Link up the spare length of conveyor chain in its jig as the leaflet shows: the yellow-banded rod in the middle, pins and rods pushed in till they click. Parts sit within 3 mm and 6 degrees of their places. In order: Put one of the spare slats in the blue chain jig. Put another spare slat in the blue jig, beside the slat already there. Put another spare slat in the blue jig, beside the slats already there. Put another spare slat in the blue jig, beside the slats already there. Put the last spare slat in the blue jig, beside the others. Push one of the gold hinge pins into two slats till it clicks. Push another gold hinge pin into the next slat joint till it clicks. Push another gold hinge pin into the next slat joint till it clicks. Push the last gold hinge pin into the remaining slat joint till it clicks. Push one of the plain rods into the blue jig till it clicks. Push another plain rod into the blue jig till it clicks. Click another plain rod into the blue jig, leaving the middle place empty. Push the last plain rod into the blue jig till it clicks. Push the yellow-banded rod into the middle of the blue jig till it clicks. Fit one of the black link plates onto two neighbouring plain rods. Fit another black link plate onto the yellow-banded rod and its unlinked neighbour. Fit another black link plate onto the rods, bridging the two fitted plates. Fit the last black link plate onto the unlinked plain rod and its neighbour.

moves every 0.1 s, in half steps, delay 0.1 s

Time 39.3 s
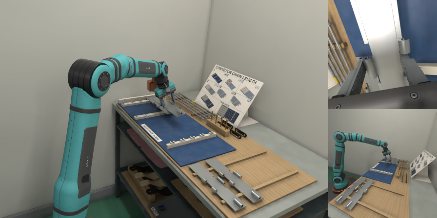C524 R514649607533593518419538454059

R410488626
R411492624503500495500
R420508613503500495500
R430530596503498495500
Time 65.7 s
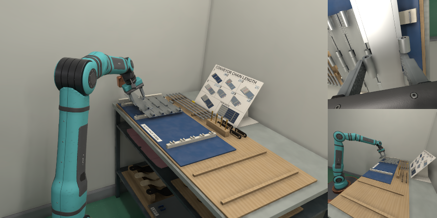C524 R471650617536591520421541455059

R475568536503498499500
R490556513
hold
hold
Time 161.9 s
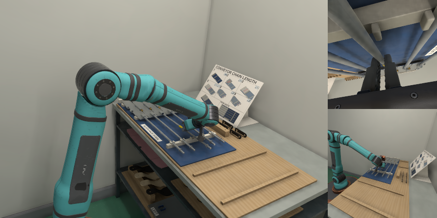C524 R535662558463567564413500450009

R489496515
R492494509
R493494508
hold
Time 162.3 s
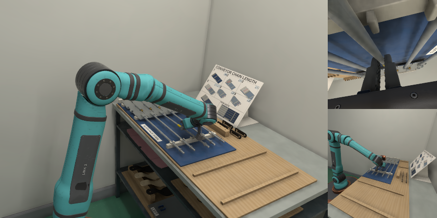C524 R534662560463567564413500450009

R497496501
hold
R499496497
hold
R498500499502500501500
R496506502503500502500
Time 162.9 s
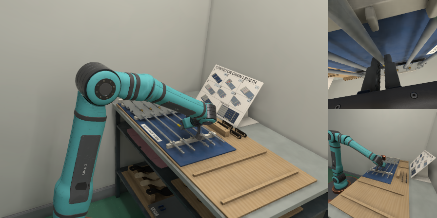C524 R534662561463567565413500450009

R493510508505500503500
R488508516505500503500
R485504522
R484500523
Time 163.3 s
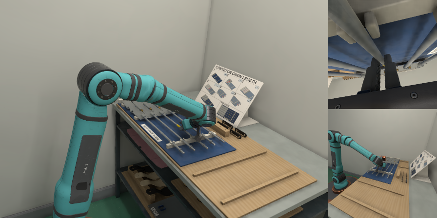C524 R533664563462565566413500450009

R485498522
R487498518
R490498513
hold
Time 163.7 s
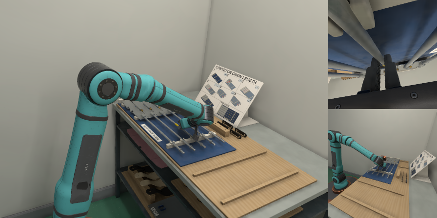C524 R531664566462565566413500450009

R493498508
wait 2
R498498499
R501498494
R502498492
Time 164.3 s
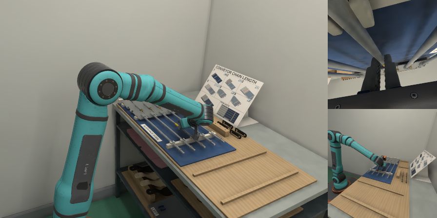C524 R531664566462565566413500450009

hold
hold
R498498496503500499511
R496498500
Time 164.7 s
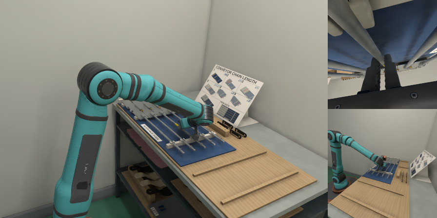C524 R531665566462565566413500450015

hold
hold
hold
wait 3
R504474489
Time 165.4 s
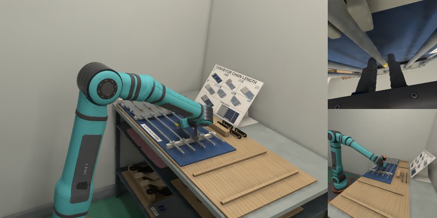C524 R531665566463564567413501451020

R512450484499504502500
R527428490494520503500
R540424502486542504500
R554442518479562505500
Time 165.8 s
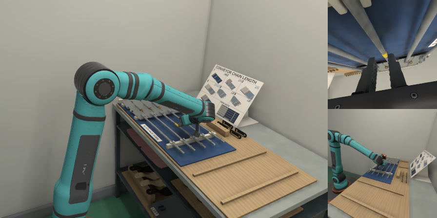C524 R535656564467566568409498458020

R560464523478576505497
R566484524477582504500
R567496523476584504500
R568498521475584505500
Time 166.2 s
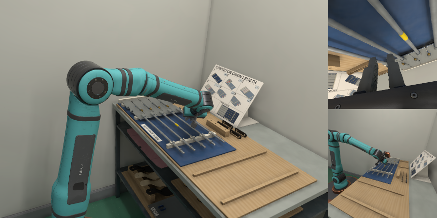C524 R544652568493574567400491499017

R566500521476584504500
R564498519476584505500
R562500519476582503500
R561498516476582504500
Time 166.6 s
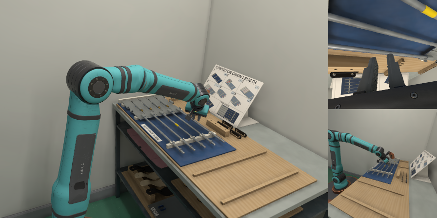C524 R555653571518583553411491544017

R562500516475582503500
R562498515476584503500
R560498516477584506500
R558498515486584512500
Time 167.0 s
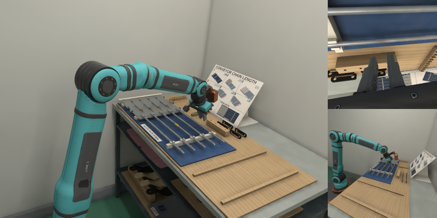C524 R565653574533590530440496580017

R555500517494584518500
R554500518501584522500
R552498521505584524500
R550498522505584525500
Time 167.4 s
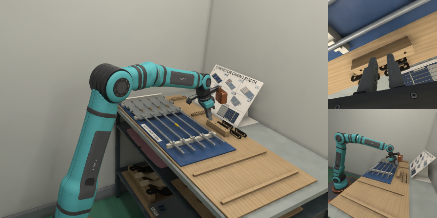C524 R574653577532594512482493598017

R549498521506584523500
R549498521506582524500
R547498521505582524500
R547498522507582525500
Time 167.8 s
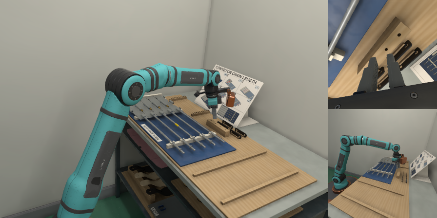C524 R582653581522597503529490595017

R547498524506582525500
R548502525507582525500
R546508524507582524500
R541528521507574522500
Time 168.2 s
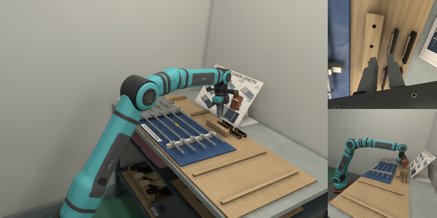C524 R589654585509600499569494572017

R534548518504562518500
R521546512503540513500
hold
hold
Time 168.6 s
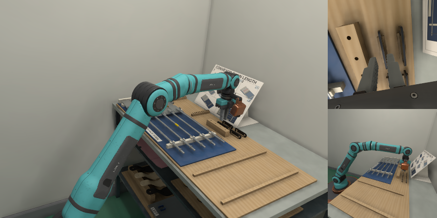C524 R594661588500600500587500550017

R499498497
hold
hold
hold
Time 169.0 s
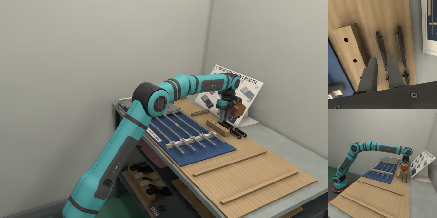C524 R594661588500600500587500549017

R498514499
R498532499
R498544499
R498542499
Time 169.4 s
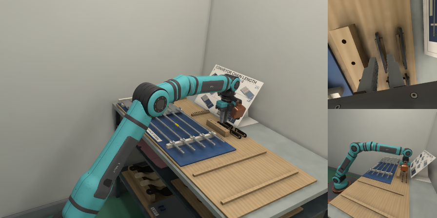C524 R594666588500600500587500550017

R498526499
hold
hold
R499498497500500500483
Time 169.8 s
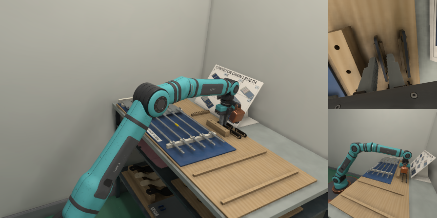C524 R594669588500600500587500550017

hold
hold
hold
hold
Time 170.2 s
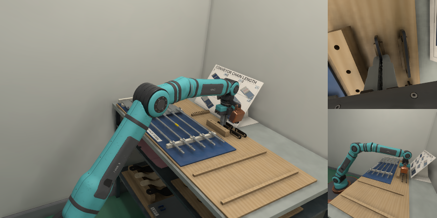C524 R594669588500600500587500550003

hold
R498470496
R495442493501498498500
R485414478503490499500
R471404458503478499500
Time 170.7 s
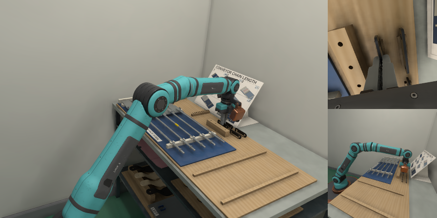C524 R594663587500600500586500551003

R452418428500462500500
R434440402500446500500
R421462383500436500500
R414476372500430500500
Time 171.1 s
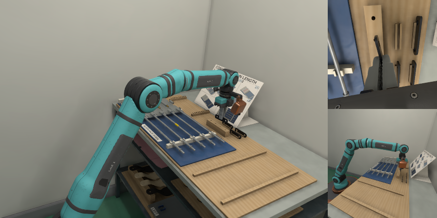C524 R585653574500600501571499571003

R412484367500430500500
R411488366499430498500
R410488365497430499500
R410486366497428499500
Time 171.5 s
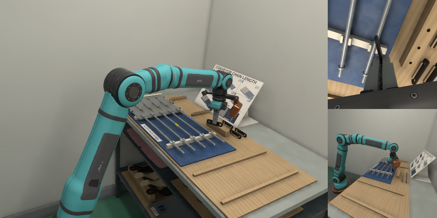C524 R571651553500600501539499592003

R412486366498428501500
R412486366500428500500
R411488365500428500500
R411488365500428500500
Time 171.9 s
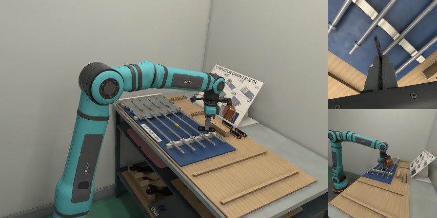C524 R557649532500600501499499600003

R413492367500430500500
R417502374498432500500
R429526393498442500500
R443552415497454501500
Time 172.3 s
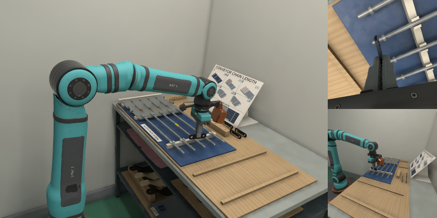C524 R544650512501600501462500593003

R464576446499472502500
R479582470499484502500
R491562486500494500500
R496534495
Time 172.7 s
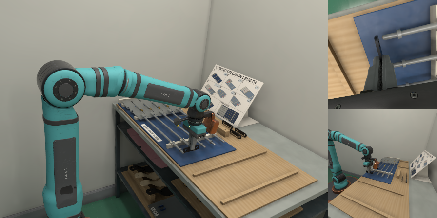C524 R540662505500600500451500587003

hold
hold
hold
R495500504
R492504509
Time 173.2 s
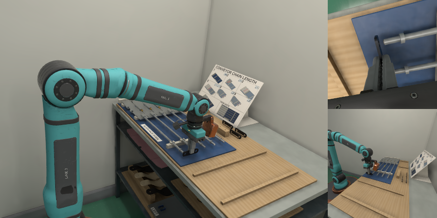C524 R540664505500600500451500587003

R489504515
R489502515
hold
hold
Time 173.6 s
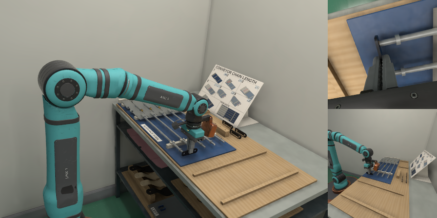C524 R538665507500600500451500587003

hold
hold
R491498511
R485498522
R482498527
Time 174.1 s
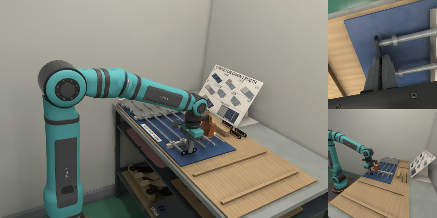C524 R538665508500600500451500587003

R484498523
R489498515
hold
hold
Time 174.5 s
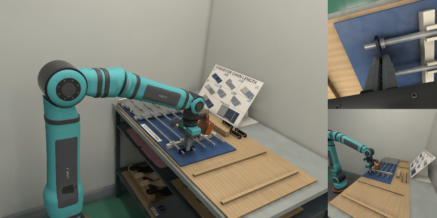C524 R536665512500600500451500587003

hold
R498498499500500500511
hold
hold
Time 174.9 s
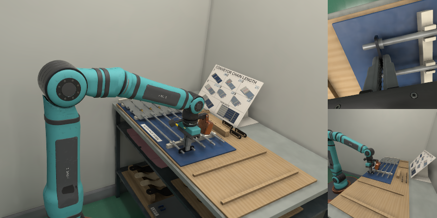C524 R535665512500600500451500587014

R499496497
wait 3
R498472499
R500446500501502498500
R515416511501512498500
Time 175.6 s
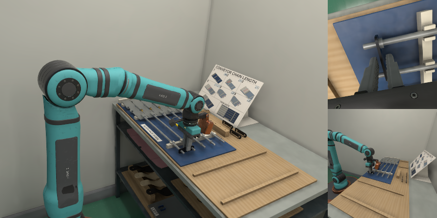C524 R536662512500600500451500587014

R536408525500524500500
R572428551502546501500
R602460574502564501503
R622488590500576500500
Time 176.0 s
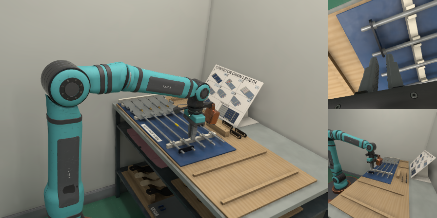C524 R544650519500600501469499595017

R630502597500582500500
R631506597500584500500
R631506597500584500500
R632506597500584500500
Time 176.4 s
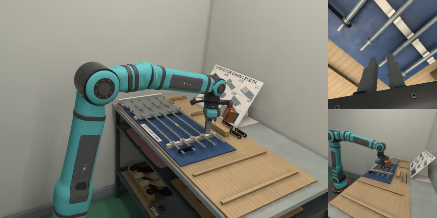C524 R565650534500600500514500599017

R633506598500584500500
R633506597502584499500
R631506597502584499500
R631508596502582499500
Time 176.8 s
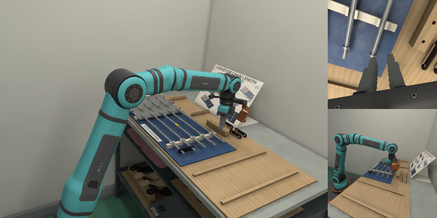C524 R587651550500600500557500582017

R626514593500580500500
R603540577499564499500
R572562554500548500500
R539558529501526498500
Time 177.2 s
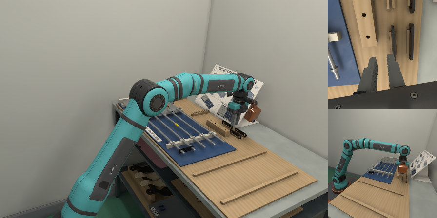C524 R605657563500600500584501554017

hold
hold
R500500500
hold
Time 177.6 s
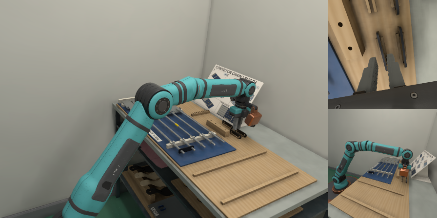C524 R607661565500600500587500550017

hold
hold
R499514497
R499530497
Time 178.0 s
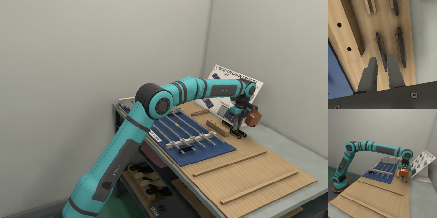C524 R607662565500600501587500550017

R499544497
R499542497
R497528498
hold
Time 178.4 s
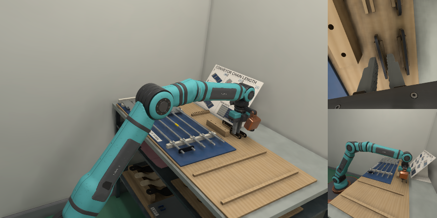C524 R607669565500600500587500550017

hold
R499496497500500500483
R499496497
hold
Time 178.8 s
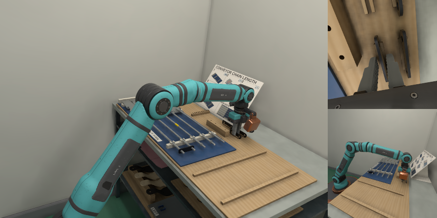C524 R607669565500600500587500550004

hold
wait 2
R497472498
R496448495500496500500
R484420484500486500500
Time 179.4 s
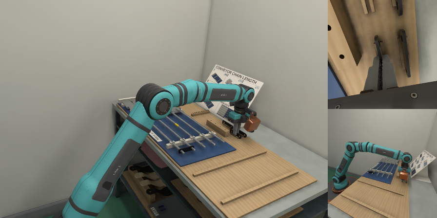C524 R607667565500600500587500550003

R471408470500472500500
R454418449500452500500
R439434433500436500500
R429456421500424500500
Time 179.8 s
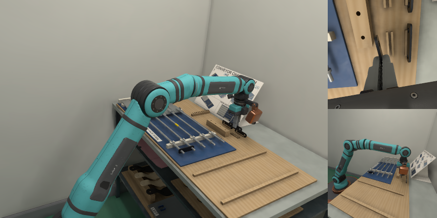C524 R601654559500600500574500567003

R424468417500420500500
R423474416500418500500
R422476415500418500500
R422476415500418500500
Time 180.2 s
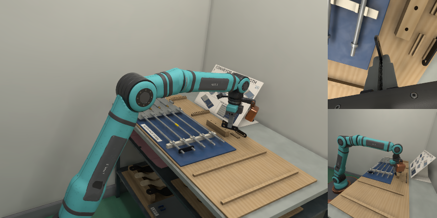C524 R590650546500600500537500593003

R421478415500418500500
R423478415500418500500
R422482415500418500500
R425496417500420500500
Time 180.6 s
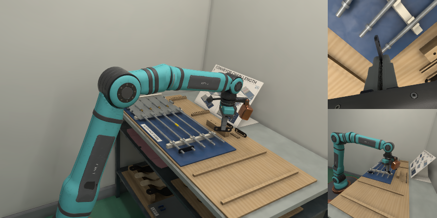C524 R577647533500600500492500600003

R428514420500424500500
R439542435500438500500
R456564451500454500500
R474580470500472500500
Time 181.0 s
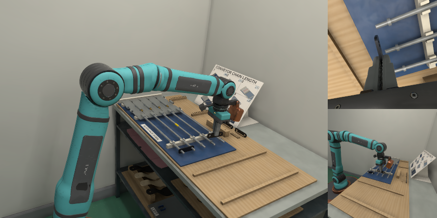C524 R567652522500600500457500590003

R486580484
R493558492500494500500
hold
hold
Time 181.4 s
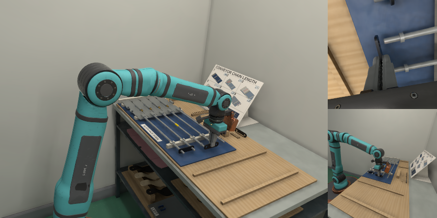C524 R566663520500600500451500587003

R498498499
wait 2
R497502505
R493504512
R491504516
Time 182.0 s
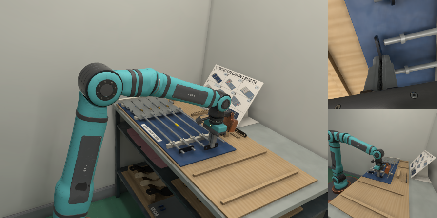C524 R566664520500600500451500587003

R489500515
R491498508
hold
hold
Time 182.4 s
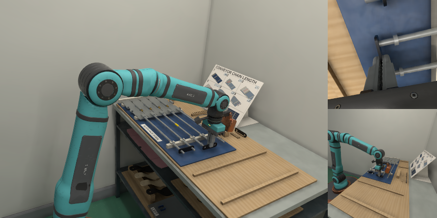C524 R564665523500600500451500587003

hold
R491496511
R485496522
R482498527
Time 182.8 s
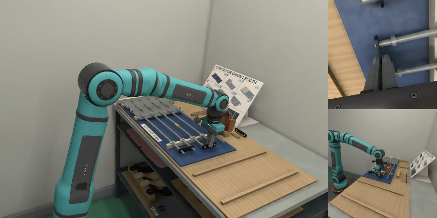C524 R563664524500600500451500587003

R484498523
hold
R494496506
hold
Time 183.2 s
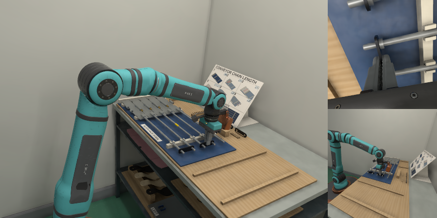C524 R562665527500600500451500587003

hold
R498498499501500498511
hold
hold
hold
